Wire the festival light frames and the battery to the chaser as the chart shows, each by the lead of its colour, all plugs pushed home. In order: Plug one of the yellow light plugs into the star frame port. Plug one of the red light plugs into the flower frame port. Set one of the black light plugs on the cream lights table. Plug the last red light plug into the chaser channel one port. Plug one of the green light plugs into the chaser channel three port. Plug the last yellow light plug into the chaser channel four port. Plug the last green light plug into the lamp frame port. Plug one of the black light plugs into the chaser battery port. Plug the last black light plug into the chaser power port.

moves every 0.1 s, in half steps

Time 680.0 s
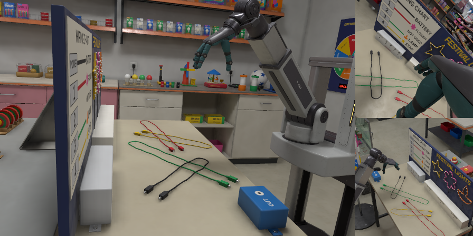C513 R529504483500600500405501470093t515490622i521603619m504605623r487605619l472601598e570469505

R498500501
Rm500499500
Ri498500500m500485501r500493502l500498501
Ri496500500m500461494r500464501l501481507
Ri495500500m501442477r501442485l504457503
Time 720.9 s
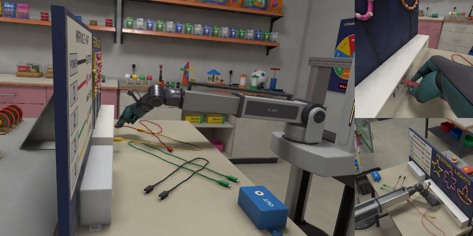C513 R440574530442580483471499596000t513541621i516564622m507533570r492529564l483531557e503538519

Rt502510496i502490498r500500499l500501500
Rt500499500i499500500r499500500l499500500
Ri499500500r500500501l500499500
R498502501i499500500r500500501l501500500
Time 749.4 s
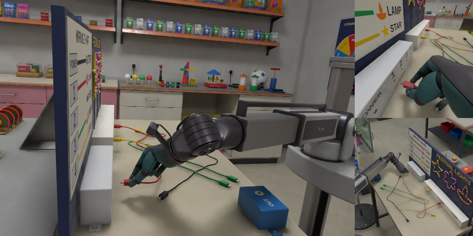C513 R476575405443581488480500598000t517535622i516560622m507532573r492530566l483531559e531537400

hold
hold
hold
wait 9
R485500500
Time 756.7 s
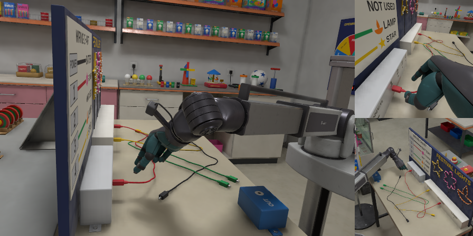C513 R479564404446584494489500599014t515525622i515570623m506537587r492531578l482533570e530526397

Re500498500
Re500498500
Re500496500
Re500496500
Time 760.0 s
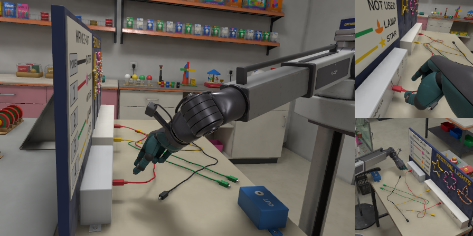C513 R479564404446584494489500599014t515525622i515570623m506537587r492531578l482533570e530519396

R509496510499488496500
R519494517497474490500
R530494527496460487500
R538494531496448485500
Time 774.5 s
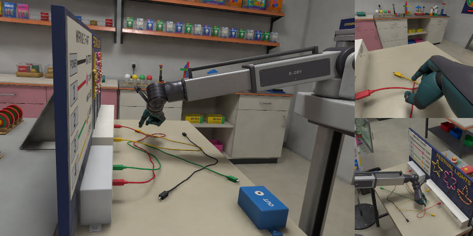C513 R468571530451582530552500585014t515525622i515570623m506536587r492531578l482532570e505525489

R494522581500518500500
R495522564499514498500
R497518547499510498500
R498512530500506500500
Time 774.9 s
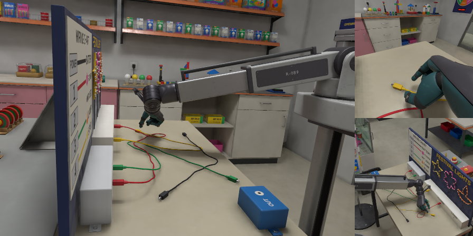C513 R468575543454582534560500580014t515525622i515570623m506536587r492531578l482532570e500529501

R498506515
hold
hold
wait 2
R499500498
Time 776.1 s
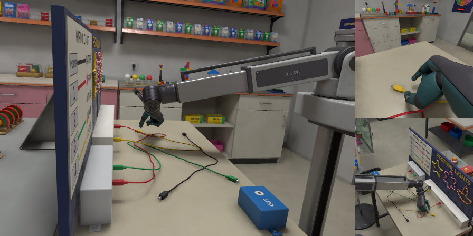C513 R468575544454582535560500580014t515525622i515570623m506536587r492531578l482532570e500529502

R477522515t500502500
R470532519t500507498i500494499m500499498r500499498l501500499
R472532518t500502500i500498500m500500501r500500499l501500500
R477528515t500503500i500498500m500500501
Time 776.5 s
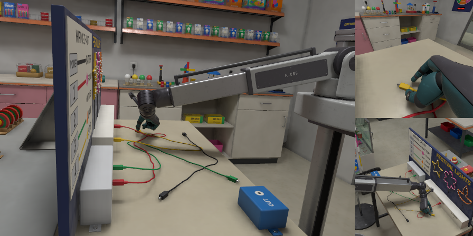C513 R463580547454582535561500579007t515529621i515567622m506536586r492531578l482532570e494535505

R486522510
R495514504t499500500i500501500
Rt500505498i500495499m500500498r500499498l500500499
Rt500508497i501491498m500498496r500499496l501499497
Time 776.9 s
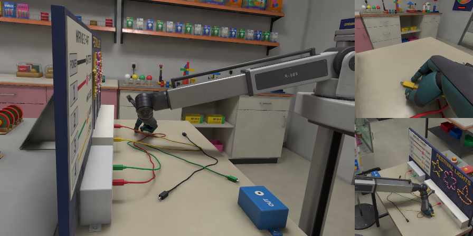C513 R461584548454582535561500579005t517531621i515566623m506536587r492531578l482532570e492537506

Rt500512496i502487497m500498496l502499496
R498500501t500508498i501492499m500498496r500499496l502499496
R500490500t499502500i500498500m500498496r500499496l502499496
R501480498t499500500i500499500m501498496r500499496l501499496
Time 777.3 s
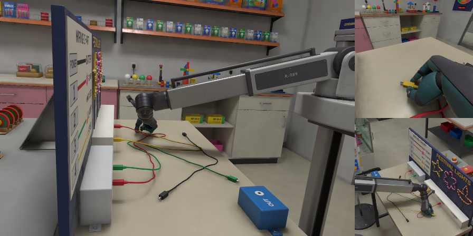C513 R461583548454582535561500579000t516536620i516562622m506534582r492530573l484531565e492537506

R503470497t500504500i501495499m501499496r500499496
R503466497500502500500t501505500m500499496r500499496l500500498
R503468497t501506499r500499496l500501499
R501476498t501507499i501495499m500500497l500501499
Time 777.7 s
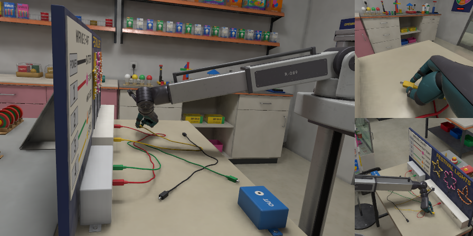C513 R461578548455582535562500579000t516536621i516561622m507532577r492529570l483530561e493531506

hold
R500496500m500501498r499500498
Rt501505498i501493498
hold
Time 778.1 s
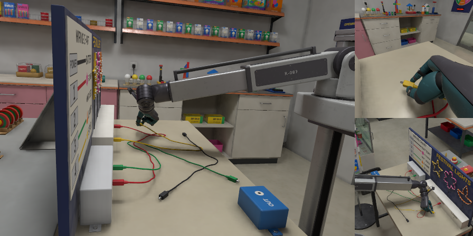C513 R462575548455582535562500579000t516537622i516562622m507533575r492529568l483531560e493530506

R499500496
R503492481500494500500
R509480460502490499500t501506498i500495499r500501498
R517470435502484499500
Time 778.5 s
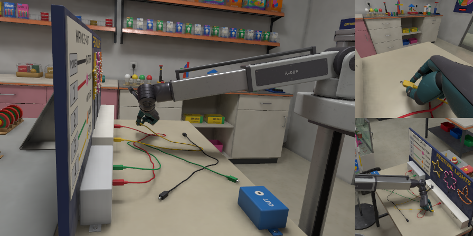C513 R463573543453582534559500581000t516536622i516561622m507533574r492529568l483531560e496528502

R519466414502478501500
R522468394502474501500
R521474384502472501500
R521482378501472502500i501494499m500500499r500500498
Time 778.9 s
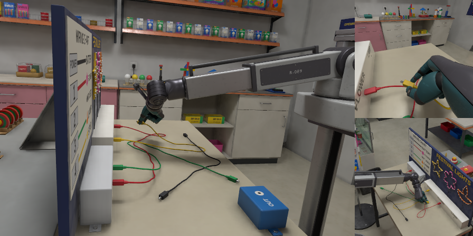C513 R467567522447581527543499590000t516536621i516562622m507533574r492529567l483531560e507523485

R519490376499470502500t500508497i501492498r500500497l501500500
R519496376498470501500t500509497i501491498m500499498l501500499
R517500377498470501500t501511496i502489497m500499497r500500496l501500498
R516502375498470501500t502512495i502488497
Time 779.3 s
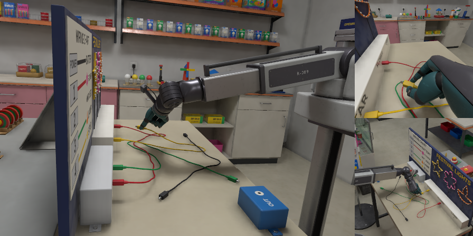C513 R471565496442580515523499597000t516537621i516561622m507533573r492529566l483531558e519521467

R515502375498470501500t502513495i502486497m500500498
R515504375500470500500t502514494
R515506377500470500500i502485496m500500499
R515510377498470501500i502487496
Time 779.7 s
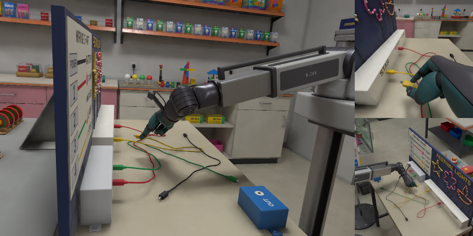C513 R474566472440580504505499600000t516537621i516560622m507533571r492529564l483531557e528522450

R515510377498470501500
R511514385498470501500
R505518399498474499500
R486524427498482499500
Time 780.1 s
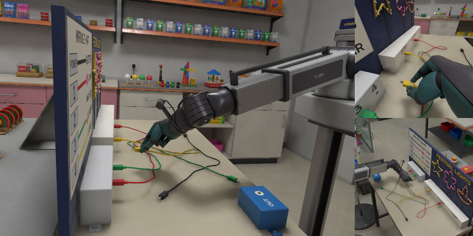C513 R477569444441580490482499598000t516537621i516561622m507532570r492529564l483531557e535524435

R464530454498490501500
R460528476
R468518490500498500500t501512495i502488497
R483508499t501511496i502489497
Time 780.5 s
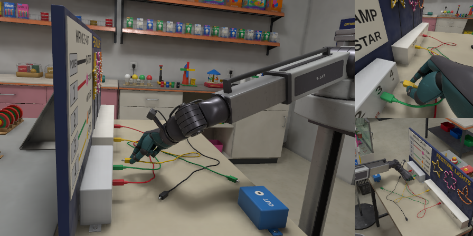C513 R470574437441580487478500597000t516537621i516561622m507532570r492529564l483531557e529529430

R492502502t500506498i501494499
Rt500505499m500500501
Rm500500502r499500500l501500502
Rm500500503
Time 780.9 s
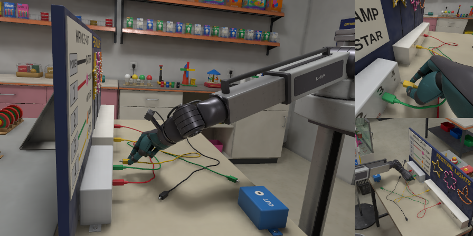C513 R469574437441580487477500597000t516536622i516561622m507532571r492529564l483531557e528529430

Rt501507498i500495499l501500503
R499500502
hold
hold
hold
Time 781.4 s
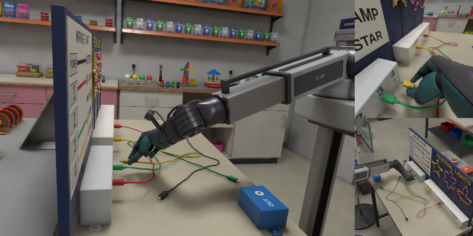C513 R469574437441580487477500597000t516536622i516561622m507532573r492529566l483530559e528529430

R486500502499498498500
R471500502501498496500
R473500499
R483500499
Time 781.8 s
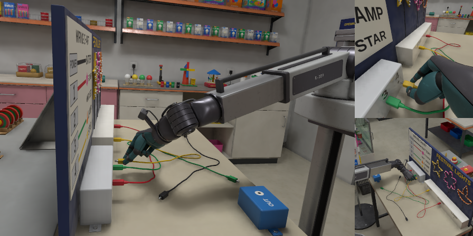C513 R465574437443581486477500597000t516536622i516561622m507532573r492529566l483530559e524529430

R489500499
R491500498498502501500
R493500498498504501500
Rt502508497i501493499
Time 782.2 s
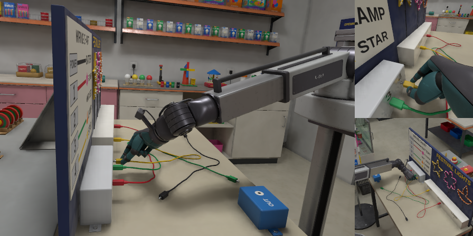C513 R464574437442581487478500598000t515537622i516561622m507532573r492529566l483530559e522529429

R494502500500502500500t503510496i501492498m500500499r500500498l500501500
Rt503511495i501490497m500500498r500500497l500500499
Rt503512495i502488497m500500497
Rt503512495i502485496l501500499
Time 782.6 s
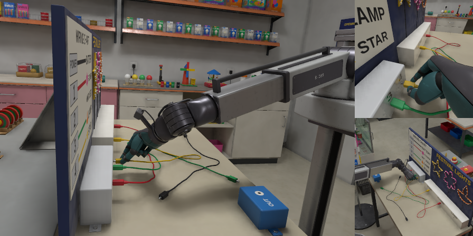C513 R464574437442581487479500598000t515538621i516562622m507533572r492529564l482531558e522529429

Rt504517493i503481494m500500499l501500500
R497500497501508498500t506527485i506469487m500500501l501500501
R494500493501516496500t507534479i508462482m500500501
R493502491499516498500
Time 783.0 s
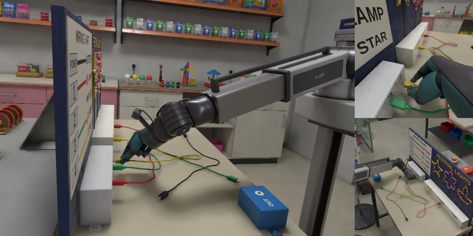C513 R464574437443581490483500598000t515538620i516561622m507532571r492529564l483530557e520529426

R492502494500510500500m500500499l501501500
R491502496500508500500i508462481
R486502496500508500500t508532480i508461481
R486504494500510500500
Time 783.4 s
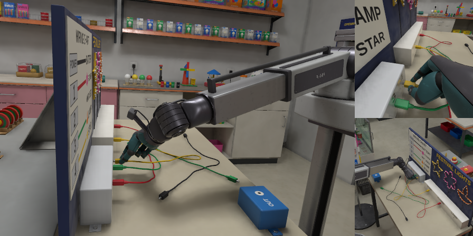C513 R463574436442582495492500600000t514540620i516562622m507533571r492529564l483531557e517529423

R483504492500510500500
R481504493
R480504495500502500500
R485504498i508462482
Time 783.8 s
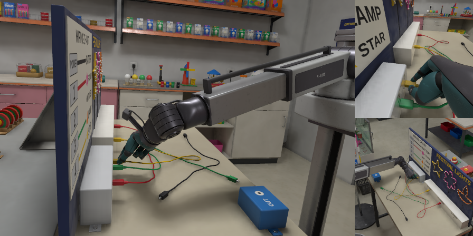C513 R462574435442582499497500600000t513541619i516563622m507533570r492529564l483531557e514529420

hold
R494502500498494501500
R499502502498490501500
R499502504500488500500t511530481
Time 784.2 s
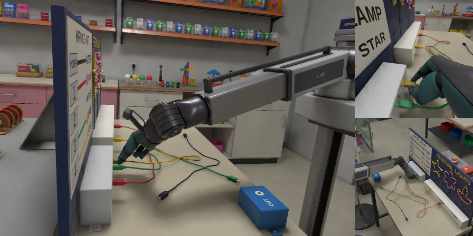C513 R462574435442582496494500600000t514541619i516563622m507533570r492529564l483531557e515529422

R502500506500490500500
R501500504500494500500i508461481
Rt508529483i507464483m500500499
Rt508530482i508463483
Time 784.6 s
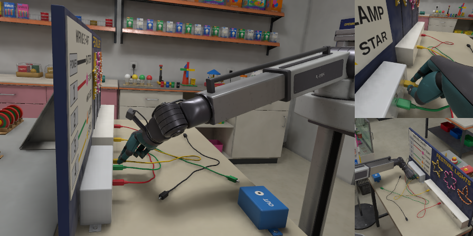C513 R462574435443582494489500599000t516540620i516562622m507533570r492529564l483531557e517529423

Rt508532480i508461481
Rt506523488i505472489
R496500501t502508497i502490498
Rt500499500i501500500r500500501l500500501
Ri500501500r500500499l500500499
Rt501500500r500500499l501500500
Rt501500500i500501500r500500499l501500500
Rt501498499i500502500
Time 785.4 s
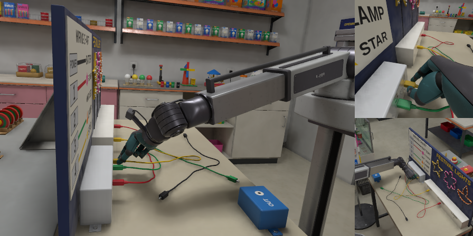C513 R462574435443582494489500599000t515537620i516564623m507533570r492529564l483531556e517529424

Rt500491500i499507500m500500505r500500503l500500502
Rt500487501i499509500m500501507r499499506l500500509
Rt499490502i499506500m500502512r499501509l500500506
R502494501i500501500r499501506l500501509
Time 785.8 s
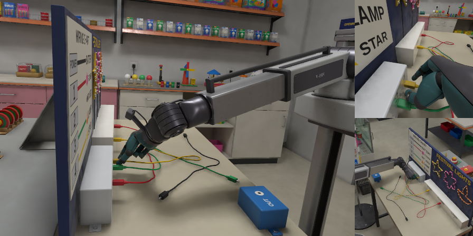C513 R462574435443582494489500599009t516528621i515571623m507533575r492528568l482531561e517529423

R513478502i500498500m499502506r500501504l500501505
R531460506499496498500m499501503r500501503l500501504
R559448510498488494500m500501503r500501503
R577454516499476490500m500501503l500501502
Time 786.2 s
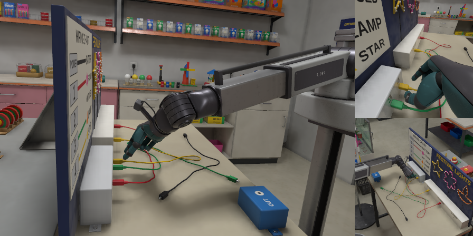C513 R466569436444582492487500599013t515525622i515571623m506535583r492530575l482532567e524522426

R578474517497454482500m500501503r499501502l500501502
R571494515497434474500l500501502
R568504514497424474500
R570506513495420476500
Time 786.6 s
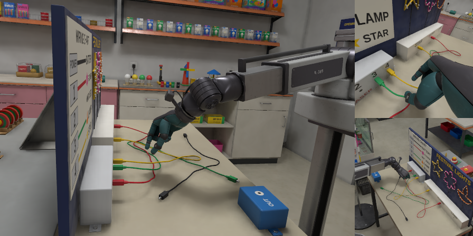C513 R486564438466589471447508584013t515525622i515570623m506536586r491531578l482533569e541514443

R572508513494418479500
R572508513495420481500
R573508515494420485500
R572510513490420488500
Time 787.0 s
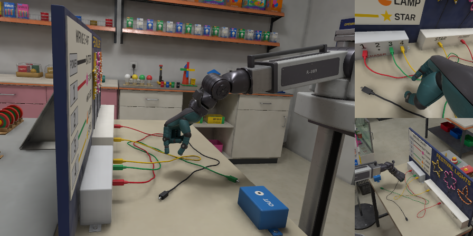C513 R503566440500591458411520541013t515525622i515570623m506536586r491531578l482533569e551511462

R572512513489420491500
R573512515488422493500
R575514514486422496500
R573516515484426496500
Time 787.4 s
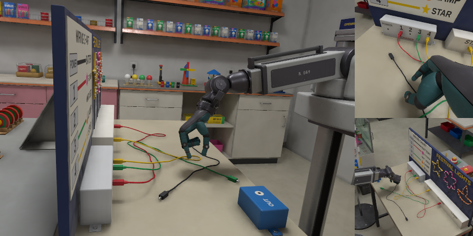C513 R520568443529587459404525485013t515525622i515570623m506536586r491531578l482533569e555513477

R568520514482430497500
R562524514483436499500
R553526512485444500500
R540524509487456499500
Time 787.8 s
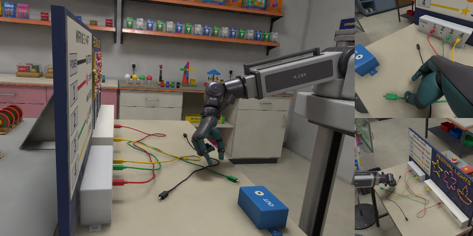C513 R534572445545583467421520442013t515525622i515570623m506536586r491531578l482533569e555520485

R527522507491468498500
R518516505493478498500
R509508504497488497500
hold
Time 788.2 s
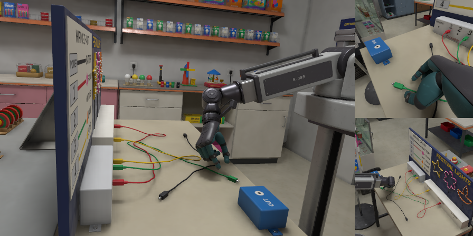C513 R539575447551581471432517429013t515525622i515570623m506536586r491531578l482533569e553524487

hold
R496500499500500500500
hold
R501504498498500501500t500502500l500500502
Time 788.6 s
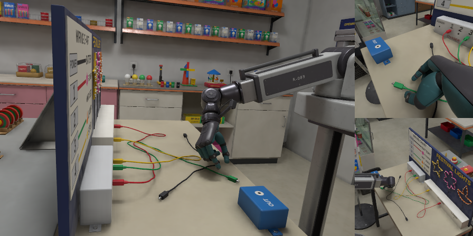C513 R539575447551581471433517428013t515525622i515570623m506536586r491531578l482533569e553524487

R512514490495500505500t500503500i500498500
R522522481490502509500
R527528478487502512500t500499500i500499500
R524532481487502512500t500505499i500497500m500500499l501500500
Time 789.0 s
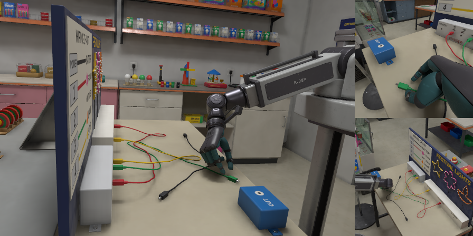C513 R542579444548581467432511428010t515527622i515569623m506536586r491532578l481532570e559528486

R517530487489502512500t500501500i499500500m500501500
R510522491492500509500t500503500i500497500
Rt500502500i500497500
R500506500t500508498i502490498m500499497r501499496l501500498
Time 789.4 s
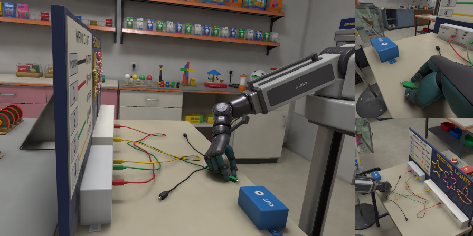C513 R546583441541582461431501428006t517530621i515566623m506537586r491532578l482532570e563533486

Rt500512496i502487497m500498496l502499496
Rt500514496i502487497m500498496r500499496
Rt499510497m500498496r500499496l502499496
Rm500498496r500499496l501499496
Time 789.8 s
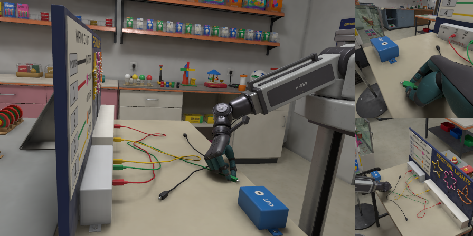C513 R546584441541582461431500428000t518535620i516559622m506535582r492530574l483531566e563533487

R498496499501500498500t499512497i502488497m500499496r500499496l501499496
R496486499507500494500t499512496m500499496r500499496l501499496
R494474500511500488500t500509497i502490497m501499496r500499496l501500496
R494466502513500486500t500506499i500496499m501499496r500499496
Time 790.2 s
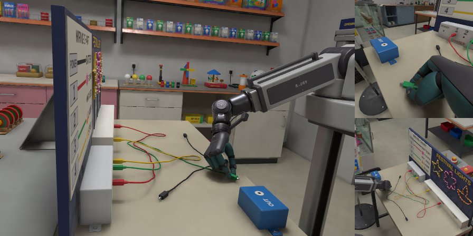C513 R546582441544582463431505428000t516535621i517559622m506533577r492529570l484530561e562530485

R494468502513500486500t501507498i500495499m500499496r500499496l500501499
R494474502511500488500t501509497i500494498m500500496r500500496l500501499
R494484502507500494500t502511496i501492498m500500497
Rt501507498i501494499m500500497r500500497l500500499
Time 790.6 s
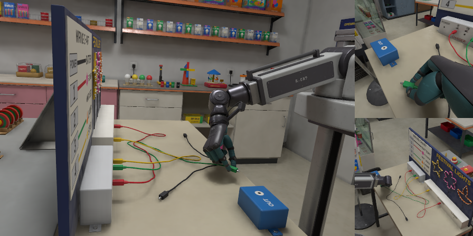C513 R545575441551581471432517429000t516535621i516560622m507533572r492529566l483531558e559523483

Rt501505499i501495499m500500499r500501498l500500501
Rm500500501
Rm500500502l501500503
R489494512499506498500m500500502
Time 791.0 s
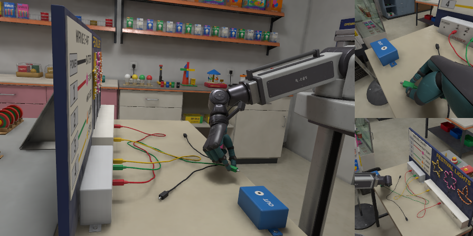C513 R545575441551581471432517429000t516535622i516560622m507532572r492529566l483531558e559523483

R475484528501514498500
R456472552504524499500
R441464571504532499500t501506498m500500501r499500499
R431464586504540499500
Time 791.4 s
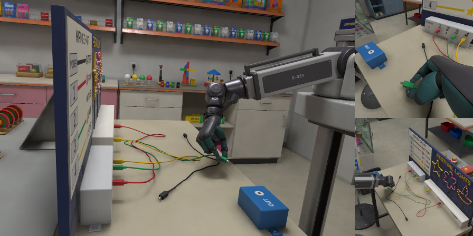C513 R537570451547581464422519441000t517535622i516560622m507532573r492529566l483531559e556519491

R422468597506546498500t501508497i500494498m500501500l500500501
R419476602508550500500t501510496i501492498m500500498r500500497l501500500
R419484604511550501500t501511496i501490497m500500497l500500499
R420490606511550501500t501511496i502488497
